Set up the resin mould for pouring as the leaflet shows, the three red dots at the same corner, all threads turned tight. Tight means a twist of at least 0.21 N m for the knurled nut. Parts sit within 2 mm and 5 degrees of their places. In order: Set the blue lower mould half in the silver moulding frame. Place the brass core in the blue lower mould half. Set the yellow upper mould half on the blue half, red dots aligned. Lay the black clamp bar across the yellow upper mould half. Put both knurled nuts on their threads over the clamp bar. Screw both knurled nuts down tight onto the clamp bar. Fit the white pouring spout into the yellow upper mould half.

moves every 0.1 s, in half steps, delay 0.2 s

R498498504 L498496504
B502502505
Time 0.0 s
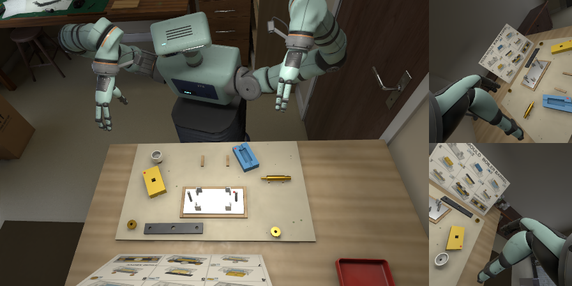C554 R422632371500600500470500404081t513490603i518589604m503590605e376615441 L536622373500600500530500596081t513510603i518411604m503410605e583632425

B508507519
L503500500 B516512537
B521517551
R508500491 B524521558
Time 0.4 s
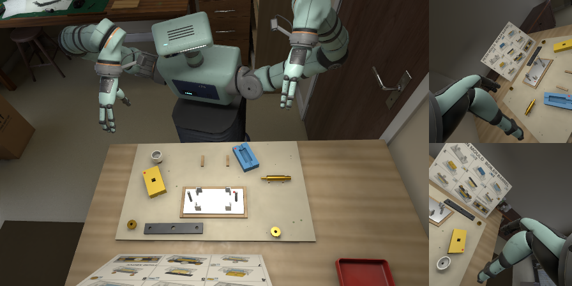C554 R427632367500600500474500403081t513490603i518589604m503590605e379615437 L541621374500600500526500597081t513510603i518411604m503410605e586632426

B525522559
B523520555
B518515544
B511509528
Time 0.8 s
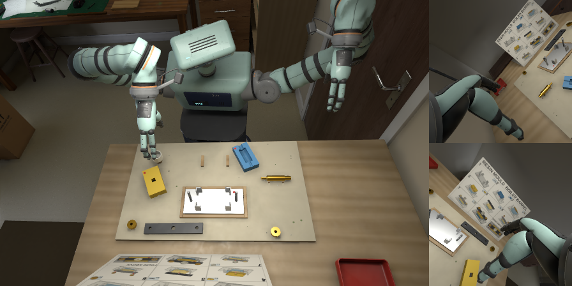C554 R458633346500600501492501400081t513490603i518589604m503590605e396615408 L569622372500600500508500600081t513510603i518411604m503410605e601632433

hold
hold
hold
hold
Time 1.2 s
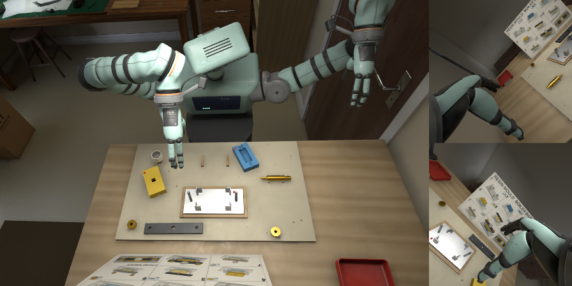C554 R469632341500600500499500400081t513490603i518589604m503590605e406614395 L579622375500600500501500600081t513510603i518411604m503410605e609632438

hold
hold
hold
hold
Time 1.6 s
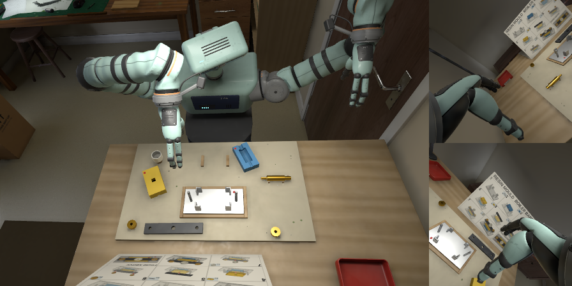C554 R469632341500600500499500400081t513490603i518589604m503590605e406615395 L579622375500600500501500600081t513510603i518411604m503410605e609632438

R497494505 L497494505
R499484506e504486505 L499484506e496482514
R501468507e504466515 L499470508e492458532
R499452511497500500500e505452519 L497456512497500500500e491440540
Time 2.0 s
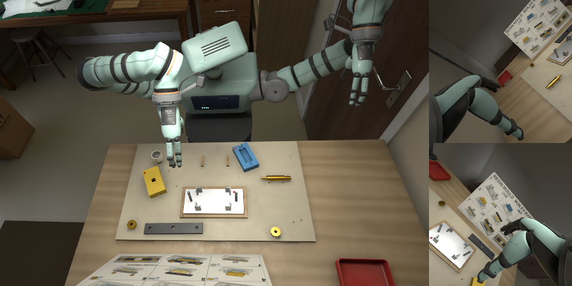C554 R469632341500600500499500400081t513490603i518589604m503590605e406614395 L578621375500600500502500600081t513510603i518411604m503410605e609632438

R496446511e506448518 L497446512e485428542
R497444505e511448517 L498444507e480422539
R497454500e510452513 L498452501e485432530
R498460497e507456512 L499458498e489438524
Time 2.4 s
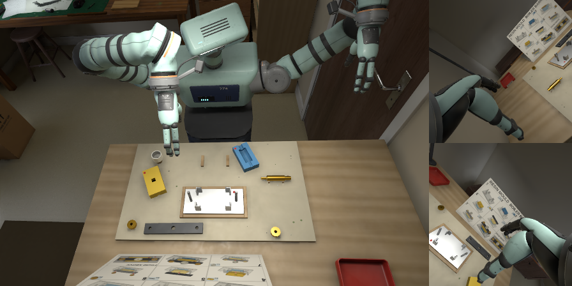C554 R469621343500600499498499400081t513490603i518589604m503590605e407604400 L579610377500600499502501600081t513510603i518411604m503410605e606619447

R499460498e506456511 L499460498e490440520
R498460501e506456511 L498458501e492442519
R497458502e506456511 L497458502e491442517
R496458501e507458509 L498458501e490440516
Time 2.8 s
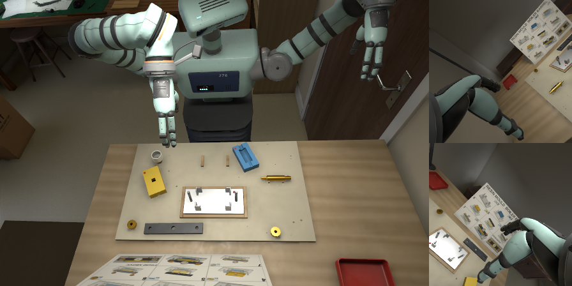C554 R469611342500600499499499400081t513490603i518589604m503590605e409593404 L579601376500600500502500600081t513510603i518411604m503410605e602604453

R497460500e509458508 L497458500e488440514
R499464498e509460508 L498460497e489442511
R498468497e508462507 L498466497500500500500e490446510
R496476495500500500500e504466505 L499476498e496452508
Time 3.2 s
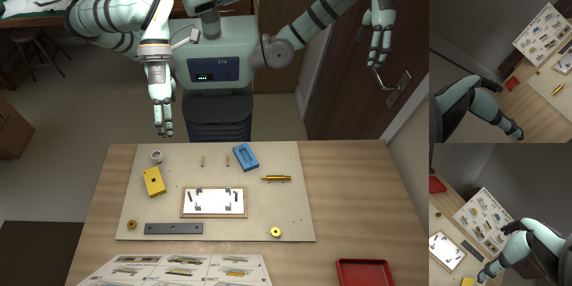C554 R469603342500600499499499400081t513490603i518589604m503590605e411583406 L579592376500600499502501600081t513510603i518411604m503410605e600591457

R498490497e503480500 L499488498500500500500e498470504
R498498501502500499500 L497498500
L497498500
hold
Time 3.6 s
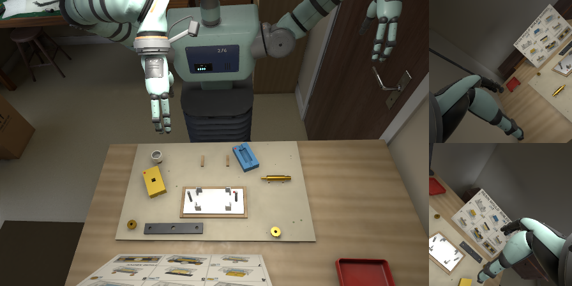C554 R469599341499600500499500400081t513490603i518589604m503590605e412575408 L579588375500600500502500600081t513510603i518411604m503410605e599581460

R497494502
hold
hold
Li501500500
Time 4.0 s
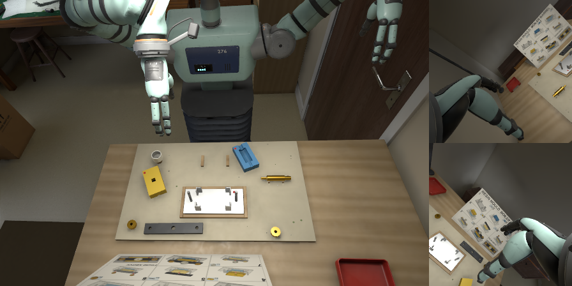C554 R469600340500600501498501400081t513490603i518589604m503590605e412576408 L579589374500600500502500600081t513510603i518411604m503410605e599581459

Lm501500500
Li502500500m502500500
hold
hold
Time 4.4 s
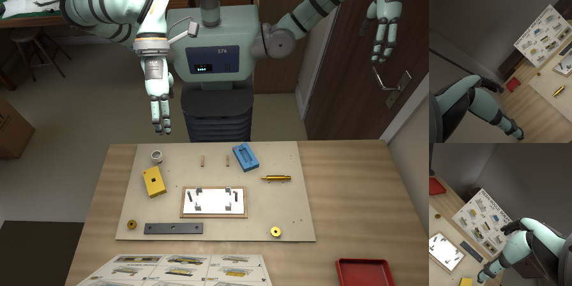C554 R469599341500600500498500400081t513490603i518589604m503590605e412576408 L579589375500600500502500600081t513510603i519411604m504410605e599581459

hold
R498496504
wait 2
Ri501500500
Rm501500500
Ri502500500m502500500
hold
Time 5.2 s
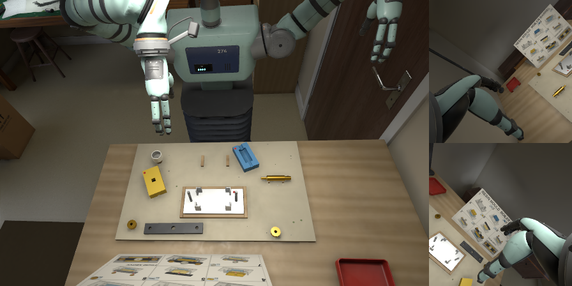C554 R469599341500600500498500400081t513490603i519589604m504590605e412576408 L579589375500600500502500600081t513510603i520411604m505410605e599581459

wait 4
L502498503
L513504500498498501500
L530516497498496504500e517516502
L548532493498494507500e525526506
L561550487496494508500e537538504
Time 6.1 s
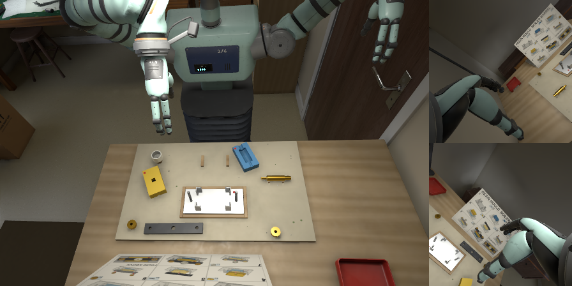C554 R469599341500600500498500400081t513490603i520589604m505590605e412576408 L580589375500600500501500600081t513510603i520411604m505410605e600582459

L562570479496498508500e544550498
L553588471497502510500e547558489
L535604460499506508500e544564475
L509616450501512504500e540566461
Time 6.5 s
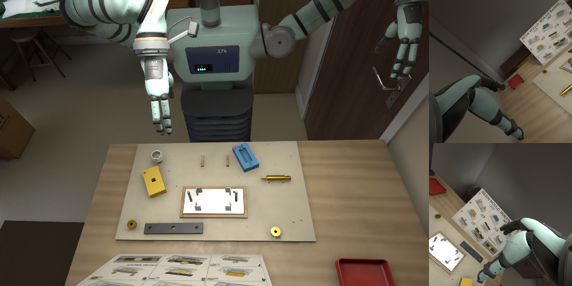C554 R469599341500600500498500400081t513490603i520589604m505590605e412576408 L593601371493600497498503600081t513510603i520411604m505410605e608591460

L477622445501520502500e533566448
L447620442502528499500
L424612448502532496500e513550429
L408598458499534493500e503534429
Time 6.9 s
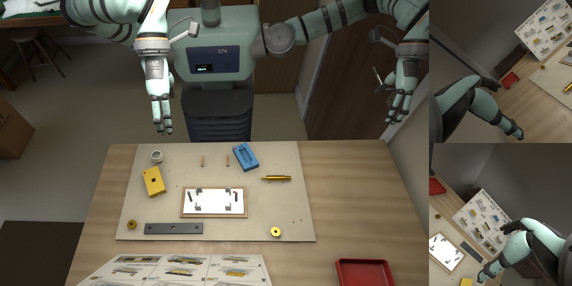C554 R469599341500600500498500400081t513490603i520589604m505590605e411576408 L597623361487599498505503600081t513510603i520411604m505410605e616605453

L400580467497536490500e494524428
L404566479497534490500e489516435
L417552489497530490500e486506447
L435536495495526491500e487504457
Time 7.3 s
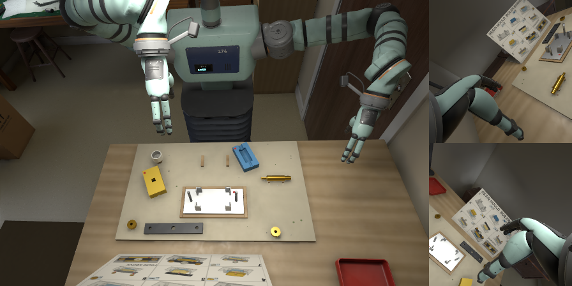C554 R469599341500600500498500400081t513490603i520589604m505590605e411576408 L577650349493600502533501594081t513510603i520411604m505410605e618613437

L456522499498518494500e489500470
L476510501498508497500
hold
hold
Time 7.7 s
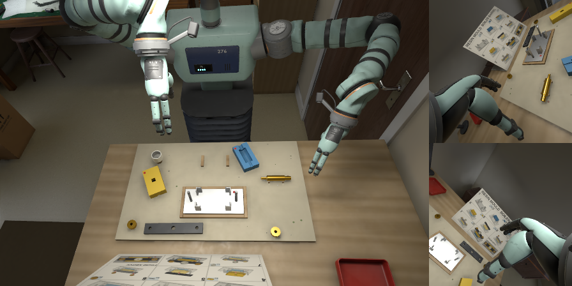C554 R469599341500600500498500400081t513490603i520589604m505590605e412576408 L562660347500600501551500586081t513510603i520411604m505410605e615614428

hold
hold
hold
hold
L497494505
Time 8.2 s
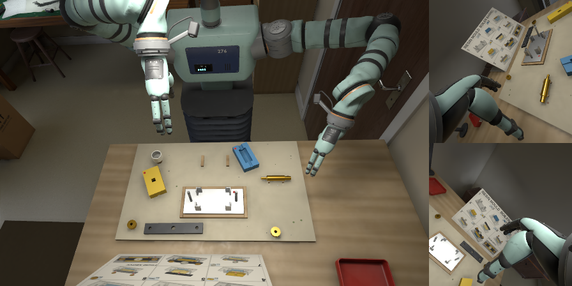C554 R469599341500600500498500400081t513490603i520589604m505590605e412576408 L562660347500600500552500586081t513510603i520411604m505410605e615614428

hold
L498494504
hold
hold
hold
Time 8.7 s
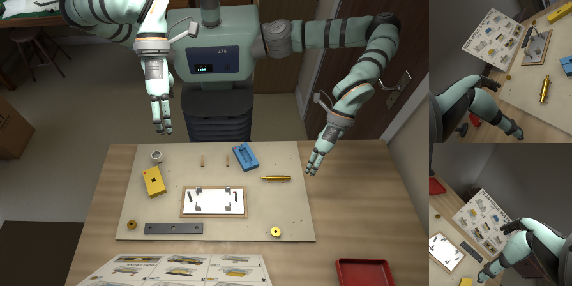C554 R469599341500600500498500400081t513490603i520589604m505590605e412576408 L561660347500600500552500586081t513510603i520411604m505410605e615614428

R498498504
R504502505502500496500
R511508507506502485500
R519516511510502477500e492510493
R525522513515504468500e491508495
R535524518523508459500e487516490
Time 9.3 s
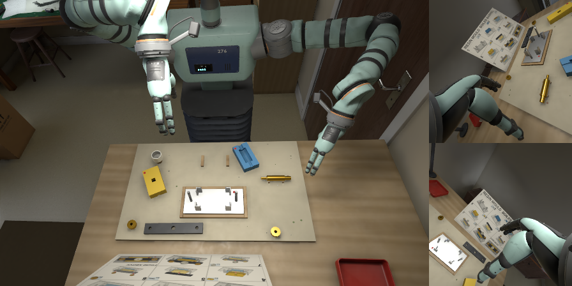C554 R471600341505600503498503400081t513490603i520589604m505590605e411577407 L562660347500600500552500586081t513510603i520411604m505410605e615614428

R543524525529512449500e483520485
R549518527536516442500e479524486
R552510530545522434500e476528486
R552500533554528427500e473530485
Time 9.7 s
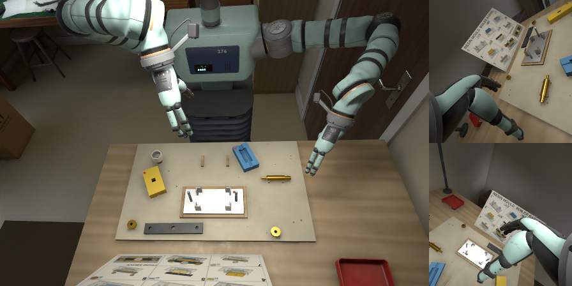C554 R480606345535592517496520402081t513490603i520589604m505590605e408579406 L561660347500600500552500586081t513510603i520411604m505410605e615614428

R549488530566534423500e469534486
R540474522577540419500e469536486
R527462509588546418500e466540489
R513454494603550417500e466542489
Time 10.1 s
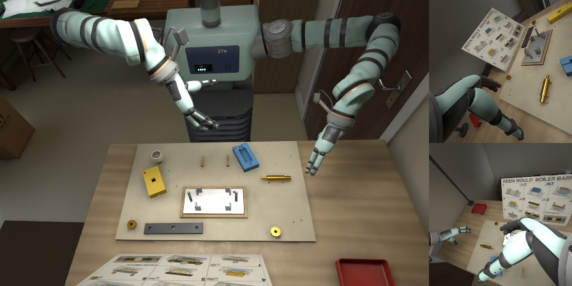C554 R494605352580549534498560420081t513490603i520589604m505590605e402585403 L561660347500600500552500586081t513510603i520411604m505410605e615613428

R496454475614552418500e463546491
R475466456622554422500e464546493
R456484441630552423500e466542496
R441506432637552425500e464542500
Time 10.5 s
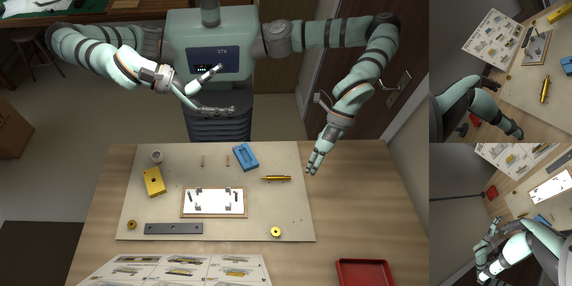C554 R499594350596473505528594479081t513490603i520589604m505590605e394593402 L561660347500600500552500586081t513510603i520411604m505410605e615613428

R432532429642550429500
R425560434641548430500
R421586445639550434500
R419606462637552438500
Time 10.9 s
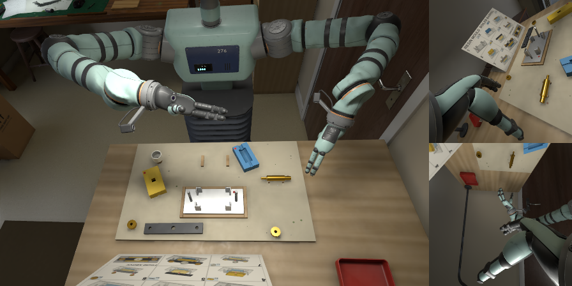C554 R486595332560462429578548540081t513490603i520589604m505590605e386602402 L561660347500600500552500586081t513510603i520411604m505410605e615613428

R420616482630554442500
R416622500621556450500e469528519
R414624520614560461500e472520522
R417616537602560471500e478514520
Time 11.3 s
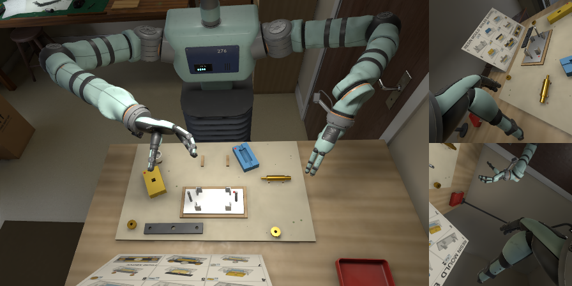C554 R467621322522536409594469511081t513490603i520589604m505590605e378610405 L561660347500600500552500586081t513510603i520411604m505410605e615613428

R423598545586556480500e476516521
R431580552573548489500e484508518
R441564551560540496500e485506517
R451548548550534499500e490508510
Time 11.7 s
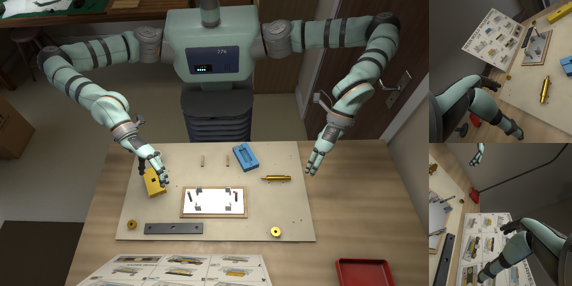C554 R450646328507585448577462449081t513490603i520589604m505590605e372614411 L561660347500600500552500586081t513510603i520411604m505410605e615613428

R461534541538528500500e493506508
R471522531528520503500e495500507
R482514522518514504500e497502502
R490504513508508501500
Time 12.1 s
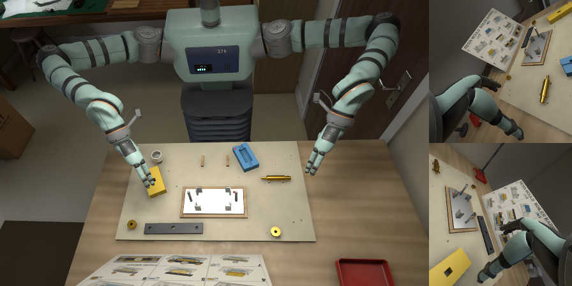C554 R436662341501600491554492416081t513490603i520589604m505590605e369615415 L561660347500600500552500586081t513510603i520411604m505410605e615613428

R497498505503502500500
hold
hold
hold
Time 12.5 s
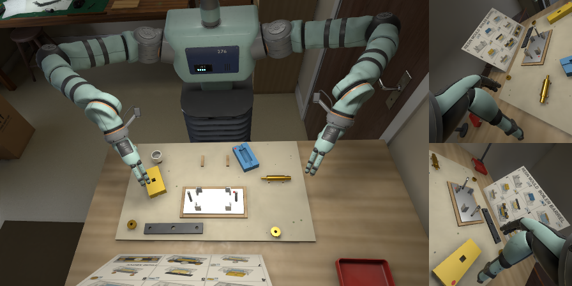C554 R434664345500600500548500412081t513490603i520589604m505590605e368616416 L561660347500600500552500586081t513510603i520411604m505410605e615614428

hold
R501494504
hold
hold
R515500509500492500500t500501500i500497501m500499500
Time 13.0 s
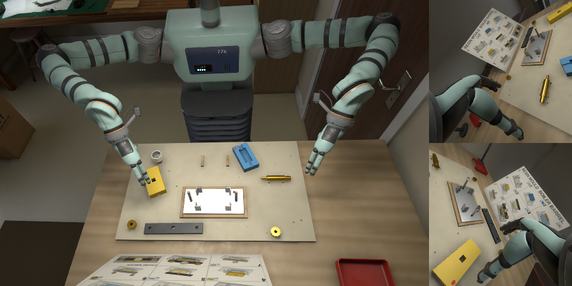C554 R434664345500600500548500412081t513490603i520589604m505590605e368615416 L561660347500600500552500586081t513510603i520411604m505410605e615614428

R534506514500482500500t500504501i500492501m500495500
R560512521500468500500t500505501i500493501
R582516530502458499500t500507501i500495500m500495500
R593520534502452499500m500495500
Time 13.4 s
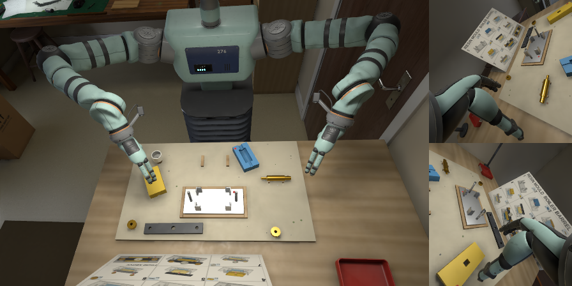C554 R439665347500600500557500418081t513492604i520583606m505587605e369616414 L561660347500600500552500586081t513510603i520411604m505410605e615614428

R597520536500450500500t500510501i500496500
R597518536499450498500t500501500i500501500m500498500
R597520536500450497500i500501500m500499500
R596522534502450499500
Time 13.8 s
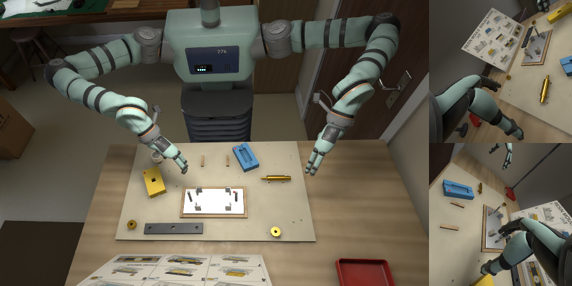C554 R460670354499600500583501444067t513501605i520579605m505581605e376620404 L561660347500600500552500586081t513510603i520411604m505410605e615614428

R596520534500450500500
R596518534499450498500
R597520536500450497500
R595520537500450497500
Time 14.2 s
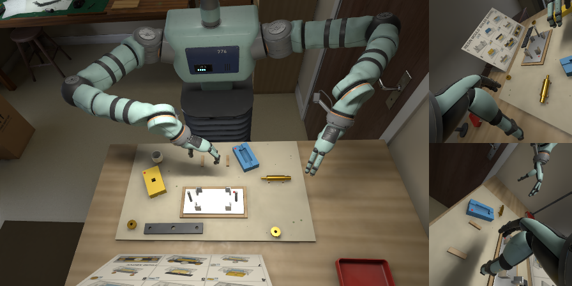C554 R482675361499600500598501480070t513498605i520580605m505581605e389627392 L561660347500600500552500586081t513510603i520411604m505410605e615614428

R594520536499450498500
R591520535499450498500
R583520531499456498500
R553524522499472498500e565520492
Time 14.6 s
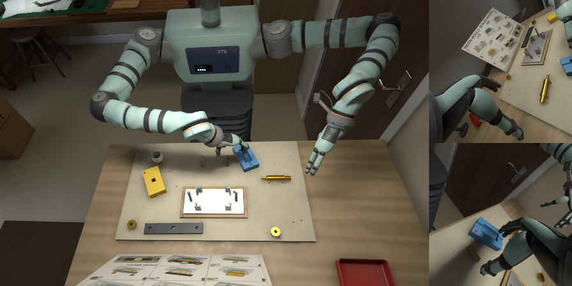C554 R504680368500600501598500519070t513498605i520580605m505581605e409635383 L561660347500600500552500586081t513510603i520411604m505410605e615614428

R523524513499488498500
R504514505499496498500
hold
hold
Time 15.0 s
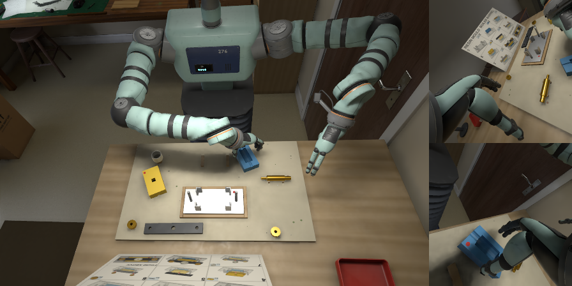C554 R514685372500600501593500537070t513498605i520580605m505581605e423640381 L562660347500600500552500586081t513510603i520411604m505410605e615613428

hold
R498508504
R499518506498502501500
R498524504
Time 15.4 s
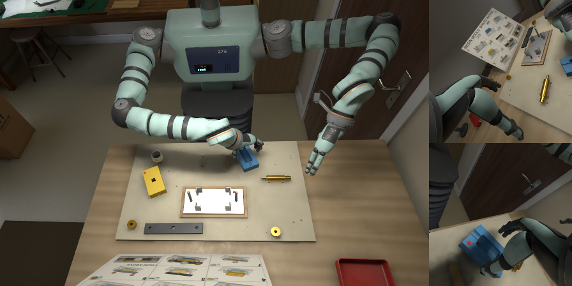C554 R514686372500600500593500537070t513498605i520580605m505581605e424641381 L561660347500600500552500586081t513510603i520411604m505410605e615613428

R497524502t500502500i500498500m500497500
R497522502t500504500i500495500m500495500
R497518502t500504500m500495500
R498510501t500504500i500496500m500496500
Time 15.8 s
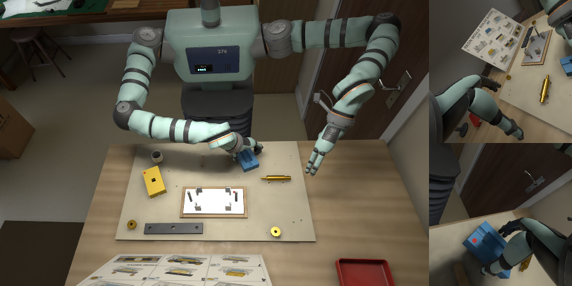C554 R514692372499600500593500537068t513499605i520579605m505579605e424644381 L561660347500600500552500586081t513510603i520411604m505410605e615614428

Rt500509500i500496500m500495500
Rt500501500i500499500m500499500
R498496504t500507500i500496500m500496500
Rt501522497i499488499m500488498
